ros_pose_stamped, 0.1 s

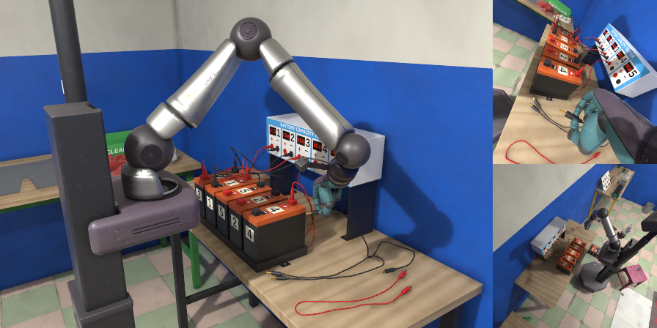R 433 -190 1045, -6 2 -100, 42 91 0, 0, tips 18 37 105, 19 56 107, 6 45 63, -10 42 56, -22 42 51. Base. Camera -217 -892 1502, 49 81 -32, 85 -53 -2
pose: {position: {x: 0.4334, y: -0.1904, z: 1.0448}, orientation: {x: -0.214, y: -0.976, z: -0.006, w: 0.031}}
gripper: {position: 0.0000}
thumb: {thumb_x: 0.0175, thumb_y: 0.0367, thumb_z: 0.1051}
index: {index_x: 0.0188, index_y: 0.0562, index_z: 0.1075}
middle: {middle_x: 0.0064, middle_y: 0.0449, middle_z: 0.0628}
ring: {ring_x: -0.0100, ring_y: 0.0425, ring_z: 0.0562}
little: {little_x: -0.0218, little_y: 0.0420, little_z: 0.0508}
base: {forward: 0.0000, left: 0.0000, turn_left: 0.000}

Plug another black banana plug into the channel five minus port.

pose: {position: {x: 0.4285, y: -0.1822, z: 1.1123}, orientation: {x: -0.244, y: -0.969, z: -0.011, w: 0.031}}
gripper: {position: 0.0001}
thumb: {thumb_x: 0.0207, thumb_y: 0.0582, thumb_z: 0.0914}
index: {index_x: 0.0237, index_y: 0.0342, index_z: 0.0903}
middle: {middle_x: 0.0065, middle_y: 0.0450, middle_z: 0.0629}
ring: {ring_x: -0.0105, ring_y: 0.0418, ring_z: 0.0568}
little: {little_x: -0.0211, little_y: 0.0412, little_z: 0.0513}
base: {forward: 0.0000, left: 0.0002, turn_left: 0.000}
